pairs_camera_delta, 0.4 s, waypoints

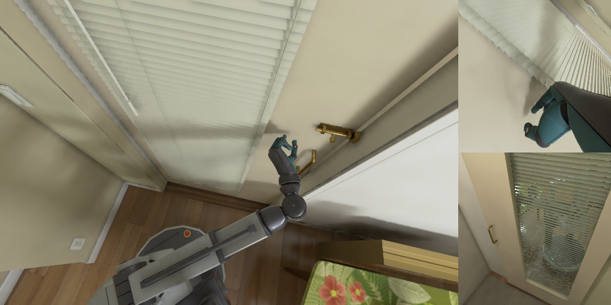R 206 -41 707, 54 -75 37, -84 -51 19, 7, tips 15 29 122, 15 66 123, 6 36 86, -8 31 78, -18 32 70. Camera 1787, 5 -42 -91

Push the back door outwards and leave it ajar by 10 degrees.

position x=+1 y=-6 z=+1 rotation rx=+0.0 ry=+0.0 rz=+0.0 thumb thumb_x=+0 thumb_y=+0 thumb_z=+0 index index_x=+0 index_y=-1 index_z=+0 middle middle_x=+0 middle_y=+0 middle_z=+0 ring ring_x=+0 ring_y=+0 ring_z=-1 little little_x=+0 little_y=+0 little_z=+1
